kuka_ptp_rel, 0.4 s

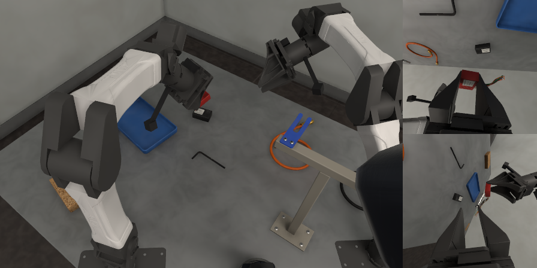R joints 12 51 38 86 30 -9, 462 -66 166, -14 86 -50, -33 43 84, 32. L joints 20 4 100 40 71 -27, 423 130 148, 41 -49 -77, 79 61 3, 34. Camera -159 125 741, 63 -2 -78, -4 -100 0

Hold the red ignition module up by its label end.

R: PTP_REL {A1 3.93, A2 -0.62, A3 8.45, A4 -5.16, A5 -6.05, A6 5.49}
L: PTP_REL {A1 7.34, A2 -2.08, A3 6.54, A4 -7.94, A5 -5.97, A6 -10.91}
L: GRIP(24.5)
